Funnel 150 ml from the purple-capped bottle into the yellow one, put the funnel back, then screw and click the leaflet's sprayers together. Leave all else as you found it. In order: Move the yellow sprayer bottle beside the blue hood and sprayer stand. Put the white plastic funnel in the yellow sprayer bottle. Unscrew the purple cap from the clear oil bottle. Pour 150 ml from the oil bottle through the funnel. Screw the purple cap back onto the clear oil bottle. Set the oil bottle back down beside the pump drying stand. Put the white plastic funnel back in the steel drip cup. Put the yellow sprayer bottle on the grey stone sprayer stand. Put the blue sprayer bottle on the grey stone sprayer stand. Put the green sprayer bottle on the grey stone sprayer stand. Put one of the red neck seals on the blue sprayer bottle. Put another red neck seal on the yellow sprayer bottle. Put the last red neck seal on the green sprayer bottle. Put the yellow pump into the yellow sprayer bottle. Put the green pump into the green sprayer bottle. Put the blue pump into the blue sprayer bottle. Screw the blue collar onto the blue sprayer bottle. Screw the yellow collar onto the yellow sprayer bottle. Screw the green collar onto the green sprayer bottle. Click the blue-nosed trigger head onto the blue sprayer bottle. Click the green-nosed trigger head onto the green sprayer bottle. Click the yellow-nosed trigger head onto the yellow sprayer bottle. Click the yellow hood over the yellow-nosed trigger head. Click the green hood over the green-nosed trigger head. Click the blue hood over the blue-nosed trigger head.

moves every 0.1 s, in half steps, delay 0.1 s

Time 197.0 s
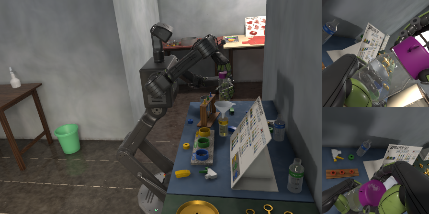C524 R579628638500600500551500414047t516515625i524577625m507577625r490542556l478542551e545572586 L573650630421504439439497579025t513487623i522441627m504453624r487445621l471429609e543667730

hold
R493498503505500503500 Lt503464492m500503498
R495498504
R497498498500500500500
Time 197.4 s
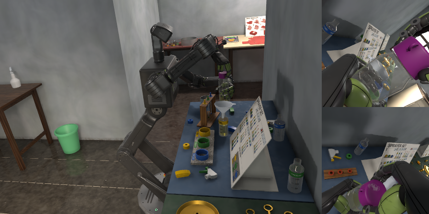C524 R579628638500600499549499413047t516515625i524576625m507577625r490542556l478542551e546572587 L573650630421504439439497579025t514487623i522441627m505453624r487446620l471429609e543667730

R497498498
hold
hold
R497498498500500500500
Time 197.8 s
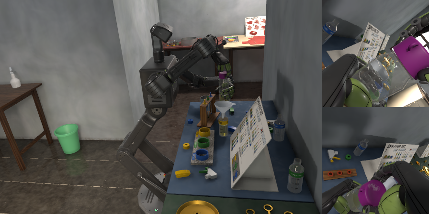C524 R579628638501600498549498413047t516515625i524576625m507577626r490542556l478542551e545572587 L573650630421504439439497579025t514487623i522441627m505453624r487446620l471429609e544667730

hold
hold
Rt503542486i497479495m499479493r500501499
Rt502541487i497480495
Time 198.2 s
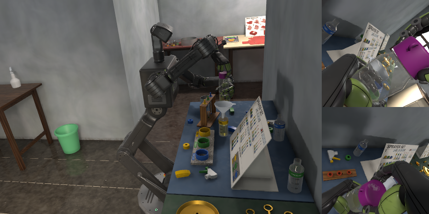C524 R579628638501600498550497413047t517514625i524576625m507577626r490542556l478542551e545572587 L573650630421504439439497579025t514487623i522440627m505453624r487446620l471429609e544667730

Rt501520497i499490499m500490498 Lt504462491i496532486m500503499l501502500
Rt500499500i501500500m501500500r500499500
Rt500498500i500502500m500502500
Rt500496500i500504500m500504500
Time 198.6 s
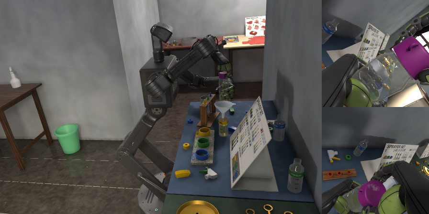C524 R579628638501600498549497413050t517512625i525577626m507578626r490542556l478542551e545572587 L573650630421504439439497579025t514487623i522442626m505453624r487446620l472428609e544667730

Rt500490499i499511500m500511500r500499502l500499502
Rt499483498i499520499m500518499r500499506l501498505
Rt499489499i499513499m500512499r500499505l500499504
Rt499496500i500505500
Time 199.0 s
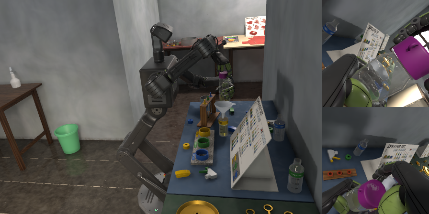C524 R579628638501600498549498413079t516499624i524593625m507593625r490540560l478540554e545572587 L573650630421503439439497579025t514487623i522442626m505453624r487445620l472428609e544667730

Rr500500502l500500502
Rr500500502
R497498501505486503500t500501500r500500502
R495498504507464505500r500500502l500500502
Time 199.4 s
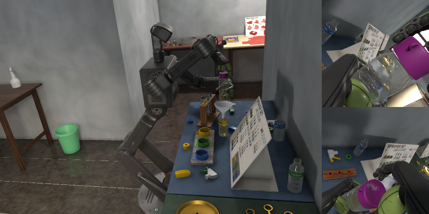C524 R579628638500600498551498414081t515498624i524594626m507594625r490540563l478540556e545572587 L573650630421503439439497579025t514487623i522442626m505453624r487445620l472428609e544667730

R494496501503440502500r500500502
R496496499503416499500r500500502 Lt504462491i496531487m500505498l499502500
R495498497502402497500r500500502l501500501e498508414
R495498497502398497500
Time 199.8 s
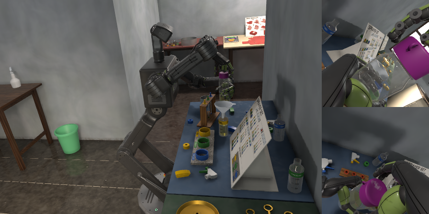C524 R578628639498600501587502450080t515499624i524594626m507594625r490540565l478540558e546573577 L573650630421503439439497579025t514487623i522440627m505453624r487445620l471428609e544667730

R497498498501400498500
R498498499501400498500l500499501 Lt504463492i496532487m500504498r500501500
R498498496501398498500e497554416
R498498496501398498500 Lt504464493
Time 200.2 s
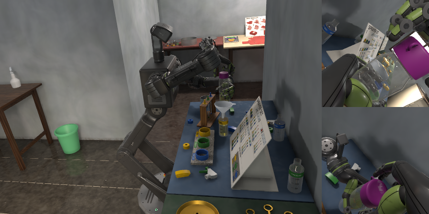C524 R578628639498600501597502523080t515499624i524594626m507594625r490540566l479539559e546580557 L573650630421503439439497579026t514487623i523439627m505453624r487445621l471428609e544667730

R498498496503400499500
R499500497503400499500
R499500497504412498500 Lt504465493i496531487m500503498l500502500
R498500499503430499500
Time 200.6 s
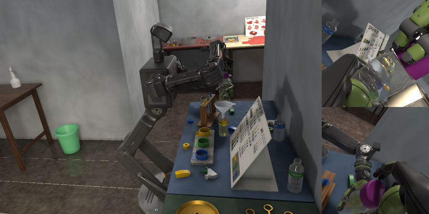C524 R578628639498600501556500583080t515499624i524594626m507594625r490540566l478539560e547593545 L573650630421503439439497579026t514487623i523439627m505453624r487445621l471428609e544667730

R498498499501456498500
R496498499501480498500 Lt504463492i496530487m500504498r500502499
Lt504461491i496531487r500503499
R497498498
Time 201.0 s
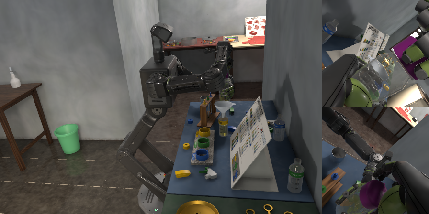C524 R578628639498600502531499595080t515499624i524594626m507594625r490540566l478539560e549601545 L573650630421503439439497579025t514487623i522442626m505453624r487445621l471428609e543667730

hold
Rt500514501i500489500m500488501
R499500497
Rt500512500i500490500m500488500 Lt504462492i496533486r500502499
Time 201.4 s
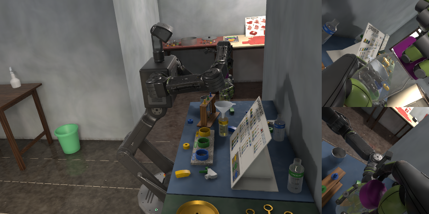C524 R578628639498600502531499595067t515506625i524588626m507588626r490540566l478539560e549601545 L573650630421503439439497579026t514487623i523439627m505453624r487446621l471428609e543667730

R498498496t500509500i500489500m500488500
Rt500509500i500488500m500487500
Rt500497500i500488500m499500500
Rt500507499i499498499m499497498r500500499
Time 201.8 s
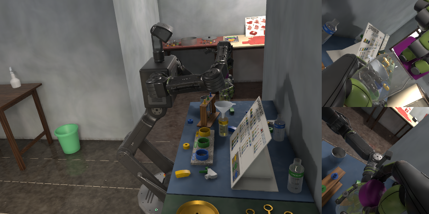C524 R579628638498600502531499595050t516513625i524577626m507578627r490540566l478539560e549601545 L573650630421503439439497579025t514487623i522441627m505453624r487446620l471428609e544667730

Rt501524495i498492498m499490496r500500497l501501498
Rt503540489i498485496m500482494
Rt503540488i498481496m500480494r500500497l501501497
R497498498500512500500t503541487i498477495m500477493r500500497e495486497
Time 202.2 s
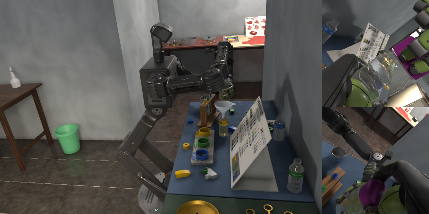C524 R578628638498600502531499595047t516515624i524578625m506578625r490540564l479540558e549601545 L573650630421503439439497579025t514487623i522441627m505453624r487446620l471428609e544667730

R497498498499530502500m499477493r500500497l500500498
R497496498499554502500r500500497l500500498
R497498498499576502500r500500497l500500498
R496498499498580499500
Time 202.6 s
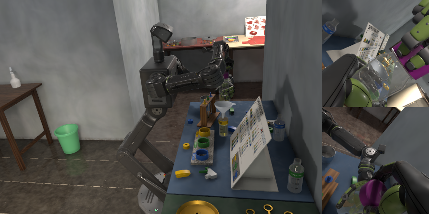C524 R578628638498600502557500582047t514515625i525577626m506578625r490540560l479540555e547596544 L573650630421503439439497579025t514487623i522441627m505453624r487446620l471428609e544667730

R497498501498570499500t505541486r500501497l500501498
R497498501499562502500
R497498501499558502500e497454537
R496498499499558502500r500501499l500501498
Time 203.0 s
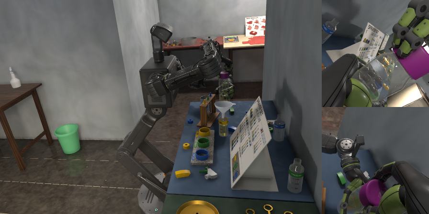C524 R579628639499600502590501543047t514515624i524577625m506578625r490541557l478541553e546586549 L573650630421503439439497579025t514487623i522441627m505453624r487446620l471429609e544667730

R494496498499558502500
R497498498501558503500
R497498498499558504500t512542487i497480495r499501499
R497498498498550503500t515542486
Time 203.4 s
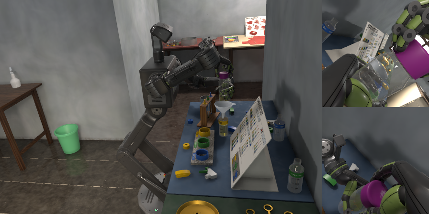C524 R579628639499600502600501503046t506515624i525574625m508578625r490542556l478542551e545578558 L573650630420503440440497580025t514487623i522440627m505453624r487446620l471429609e544667730

R495496497498536503500t518542486m498476492
R495496497499528504500t521542486r500501500
R495498497499524504500
R495498497499524504500t523543485i495482495m496475492
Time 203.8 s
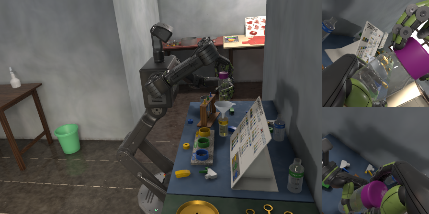C524 R579628639500600502598501480045t504516623i526573625m509579625r490543556l478542551e546575565 L572650630419503441441497581025t514487623i522441627m505453624r487446620l471429609e544667729

R495498497499526504500
R495498497501526503500t525543485
R497498498500492500500 L498498499500500500500
hold
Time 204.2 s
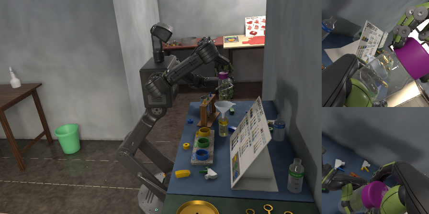C524 R579628639500600501595500470045t505515624i525573625m508579625r490543556l478542551e546574569 L572650630419504442442497581025t514487623i522441627m505453624r487446620l471429609e545667729

hold
Rt521544484i496481495m498476492
hold
Lt501480498i498517495m500501500r500501500l501501500
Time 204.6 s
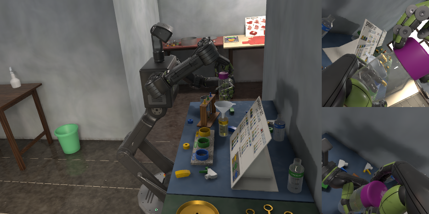C524 R579628639500600501598500478046t510515624i524574625m507578625r490543556l478542551e546575566 L572650630418503444443497582025t514487623i522441627m505453624r487446620l471429609e545667728

Lt501500500i500499500m500501500r500501500l500500501
Lt500502500i500498500m500498500r500498500l500498500
Lt500503499i500498499m500496499r500496500l500496500
Lt500508500i500486499m501483500r498482501l500492500
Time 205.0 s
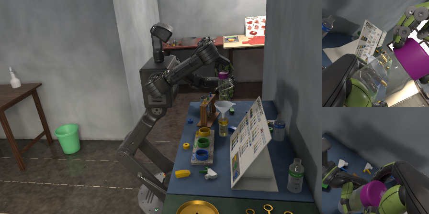C524 R579629638500600501597501477047t515515625i523575625m506577625r490543556l478542551e546575566 L572650630418503443443497582032t513490623i522436627m505451625r486444621l471426609e545667728

Rt512543485i498478495m499479494 Lt502519500i500472497m501458499r500469500l501482499
Rt501542486m500483495 Lt503530496i499464498m500451499r499455497l501477495
Rt494541487 Lt503528493i499477499m499470500r502471498l500486496
Rt491540487 Lt503519492m498488500r502487499l501493497
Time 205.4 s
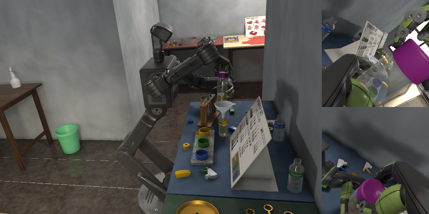C524 R579629638499600501597501476043t533516624i521576625m504572624r490543556l478542551e546575567 L573650630419503441441497581096t515516621i522404625m506405624r485403621l472404607e545667729

Rt491541487 Lr502501501
Rt491541486m502484495 Lt501502498i500501500
Rt491541487 Lt500498501
Lt500494503
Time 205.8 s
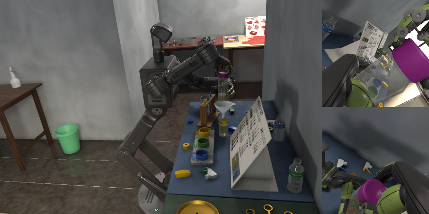C524 R579629639499600501597501475045t525516624i522577625m504575625r490543556l478542551e546575567 L572650630419503441441497581096t517530614i521401625m504401625r487400621l472400605e544667729

R497496501t494541487m501480494 Lt503493503
L497496498t501492503
Lt500493502
Lt498487506i500503500m500502500r500504500
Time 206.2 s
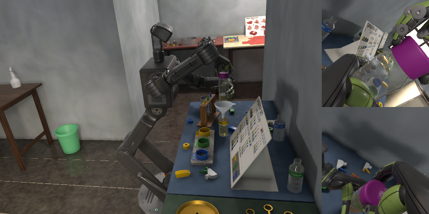C524 R579628639500600501597500475046t517515625i523576626m505577625r490543556l478542551e546575567 L572650630419503441441497581096t517524617i521401625m504401625r487400621l472400605e544667729

Lt499474510i499510502m500506501r500507500
Lt500466510i499515502m500508501l500501501
Lt500472506
Rt500541486i499478495 L509496504t500485502i500505499m500504499r500504500l500501500
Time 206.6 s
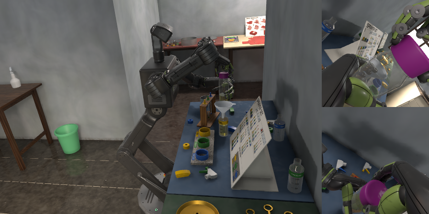C524 R579628638500600501597500475046t516515625i523577626m505578625r490543556l478542551e546575567 L572650630419503441441497581074t515499626i520413627m504407626r488406621l472399604e544667730

L526496518t500498500i500498499m500501499l500499499
L545496531t501505500i500494500m500499500l500495497
L554496537t500514497i501485499m500491500r500491500l500503502
L558496540t501513497l500504502
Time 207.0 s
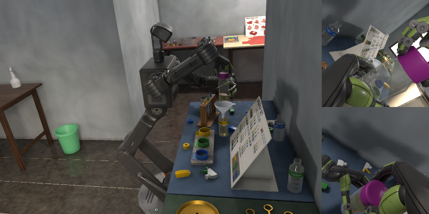C524 R579629639500600501597500475046t513515624i524576626m506578626r490543556l478542551e546575567 L579650635419503441441497580073t515498627i520411627m504408625r488409621l472396602e545666729

L557494541t500509497m500494500l500504502
Rt505541486m499477492 L552494541t500502499r500498500
L547494534l499497499
L530496523
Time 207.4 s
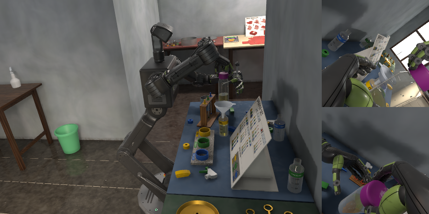C524 R579629639499600501597501475046t513515624i524576626m506578626r490543556l478542551e546575567 L591649644419503441441497581092t515507624i521401625m504401625r488400621l473404607e550663728

L513496509
L500498500
hold
hold
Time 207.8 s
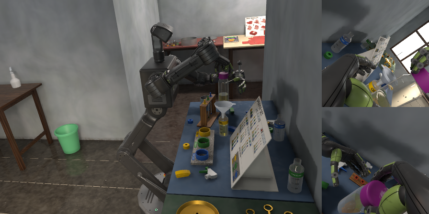C524 R579629639499600501597501475046t513515624i524576626m506578626r490543556l478542551e546575567 L594649646419503441441497581091t515507624i521400625m504401625r488400621l472401605e552662726

Rt506542486
hold
hold
hold
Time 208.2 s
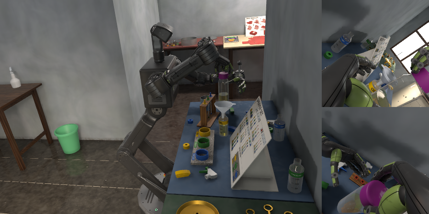C524 R579629639499600501597501475046t514515625i524576626m506578626r490543556l478542551e546575567 L594649646419503441441497581091t515507624i521400625m504401625r488400621l472401605e552662727

hold
hold
hold
hold
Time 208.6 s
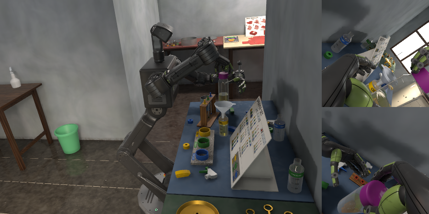C524 R579629639499600501597501475046t515515625i524576626m506578625r490543556l478542551e546575567 L594649646419503441441497581091t515507624i521400625m504401625r488400621l472401605e552662727

R499500497500492500500 L498492506506498495500
R502504494501482498500 L501488513512494489500
R508510488501466498500 L505478525521490480500
R511516484500454500500 L507470536529488472500
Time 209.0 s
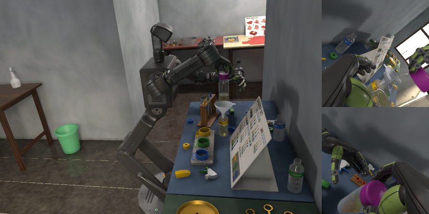C524 R579630638500600502599501485046t515515625i524576626m505578625r490543556l478542551e546576565 L595648648421512439439495579091t515507624i521400625m504401625r487400621l472401605e552660729

R514522483500446500500 L507462543537486464500
R514522483503440499500e497544437 L506460548542484461500
R514522483503438499500e494546438 L508460549542482461500
R514522483503440499500 L506462548542482461500
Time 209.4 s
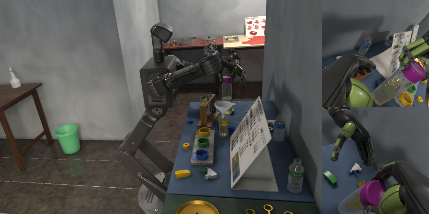C524 R583635635498600502596501526046t515515625i524576626m505578625r490543556l478542551e546584552 L598642658436548440428492569091t515507624i521400625m504401625r488400621l472401605e551648740

R516522484501442498500 L504462547542482461500
R513520485501448498500 L506462545542484461500
R509514487501462498500 L506462545543484462500
R506508492500476500500 L504464544543484462500
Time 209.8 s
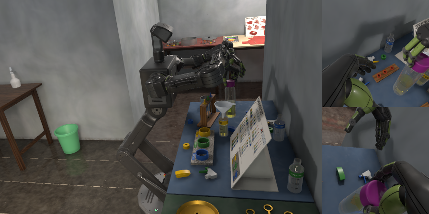C524 R586640632497600502578501563046t515515625i524576626m505578625r490543556l478542551e546595542 L600636669463580454418495557091t515507624i521400625m504401625r488400621l472401605e549635748

R501500496500488500500 L502464543542484461500
L503466541540482462500
L503468538539484464500
R497498498 L503472534534486468500
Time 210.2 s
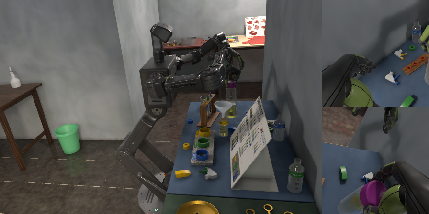C524 R587641632497600502573500569046t515515625i524576626m505578625r490543556l478542551e545598541 L603630680493598479410503544091t515507624i521400625m504401625r488400621l472401605e547626752

L501480523526490476500
L501488513516494487500
L498492506507498493500
L497496501
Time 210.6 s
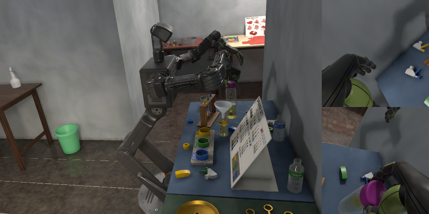C524 R587641632497600502573500568046t515515625i524576626m505578625r490543556l478542551e545598541 L605627685509600496409510539091t515507624i521400625m504401625r488400621l472401605e547623752

hold
hold
hold
hold
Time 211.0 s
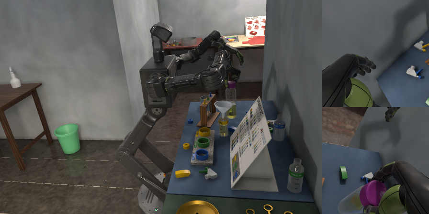C524 R587641632497600502573501568046t515515625i524576626m505578625r490543556l478542551e545598541 L604627686510599496409510540091t515507624i521400625m504401625r488400621l472401605e546623752

R497494498
hold
hold
hold
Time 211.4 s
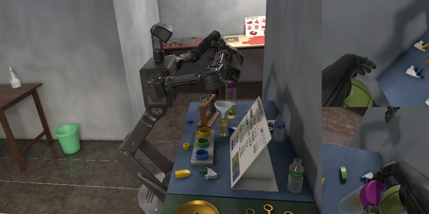C524 R587641632497600502573501568046t515515625i524576626m505578625r490543556l478542551e545598541 L604627685510599496409510540091t515507624i521400625m504401625r488400621l472401605e546623752

R497502501502500501500
R497508501503500502500
R498520499503498502500
R498526499
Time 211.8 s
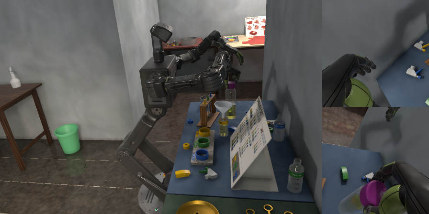C524 R587643632496600504573500569046t515515625i524576626m505578625r490543556l478542551e546599540 L604627685510599496409510540091t515507624i521400625m504401625r488400621l472401605e546623752

R497530498502500501500e501512498
R497526498
R497520498
R497514501
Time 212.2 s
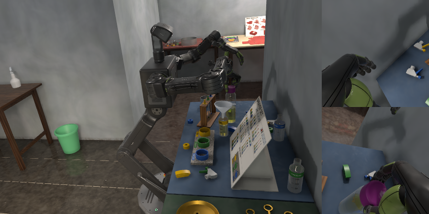C524 R587650632495600504572501569046t515515625i524576626m505578625r490543556l478542551e546602540 L604627685509599496409510540091t515507624i521400625m504401625r488400621l472401605e546623752

R498506499
hold
hold
hold
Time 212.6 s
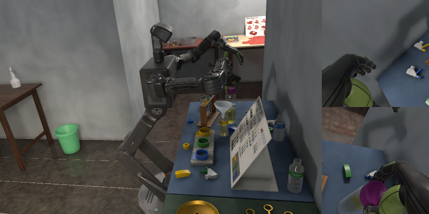C524 R587651632495600505572500569046t515515625i524576626m505578625r490543556l478542551e546604540 L604627685510599496409510540091t515507624i521400625m504401625r488400621l472401605e546623752

R497500498
R498502496
hold
hold
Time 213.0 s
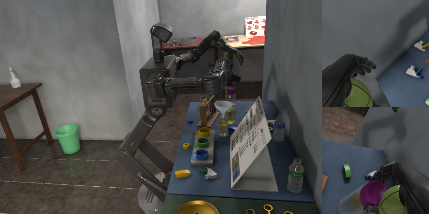C524 R587651632495600505572500569046t515515625i524576626m505577625r490543556l478542551e546604540 L604627685510599496409510540091t515507624i521400625m504401625r488400621l472401605e547623752

R498502499
hold
Rt503532492i497484497m501483496
Rt501511499i499494499m500494499
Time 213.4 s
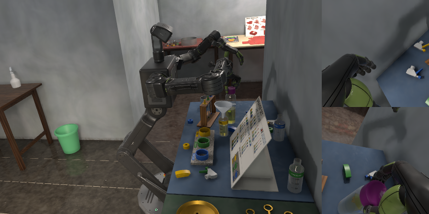C524 R587651632495600505572500569046t515515625i524576626m506577625r490543556l478542551e546604540 L604627685510599496409510540091t515507624i521400625m504401625r488400621l472401605e547623752

Rt500499500i500501500m500501500
Rt500497500i501503500m499503500
Rt500496499i500505500m500505500
Rt500485499i500517500m500517500r500498503l500498504
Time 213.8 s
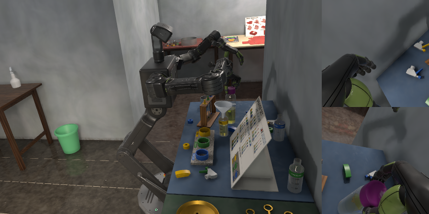C524 R587651632495600505573500569052t515512625i524578626m506580626r490543556l478542551e546604540 L604627685509599496409510540091t515507624i521400625m504401625r488400621l472401605e547623752

Rt500483499i500519499m500518499r500499503l500499503
Rt500489500i500512499m500510499r500498507l501498506
Rt500497500r500500504l501500503
Rt500502500i500499500m501499500r500500504l500500503
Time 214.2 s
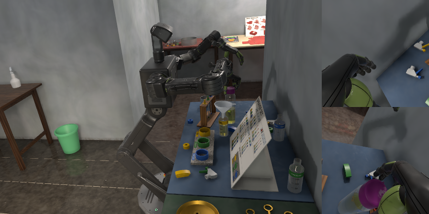C524 R587652632495600505573500569085t515496624i524596625m506596625r490541562l478540556e546604540 L604627685510599496409510540091t515507624i521400625m504401625r488400621l472401605e547623752

R497496498t500502500r500500502l500500502
R497486498r500500502
R498474496
R496462485501504498500r500499501l501500501
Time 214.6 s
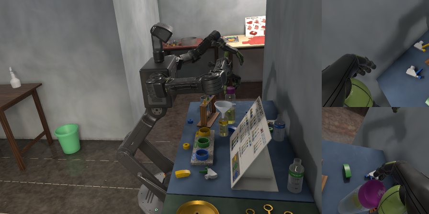C524 R587650632495600504573500569082t515498624i524595625m507596625r490541564l478540558e546603540 L604627685510599496409510540091t515507624i521400625m504401625r488400621l472401605e547623752

R492454466499508497500r500499501
R488456433499516497500
R482466405499522497500r500500501e445482435
R480472384499528494500e428486424
